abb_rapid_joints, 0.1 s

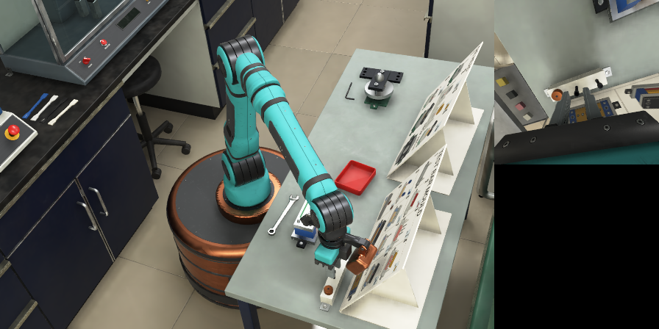R joints 27 13 94 0 73 -36, 697 -329 72, 0 0 -100, -15 99 0, 25. Camera 1250 -1071 1370, -53 49 -69, 75 64 -13
MoveAbsJ [27.3,12.6,93.7,-0.2,73.4,-35.7], vmax, fine, tool0;
g_MoveTo 24.9;

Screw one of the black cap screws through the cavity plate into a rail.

MoveAbsJ [27.3,12.7,94.1,-0.2,72.9,-35.8], vmax, fine, tool0;
